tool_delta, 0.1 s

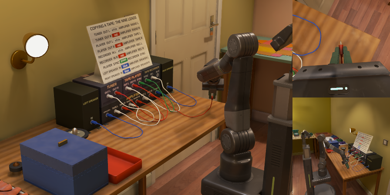R 346 867 2301, 6 87 50, 99 0 -12, 11. Base. Camera 1738, 0 35 94, 100 1 0

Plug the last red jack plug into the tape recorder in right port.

R526464476510500483489 B500500500
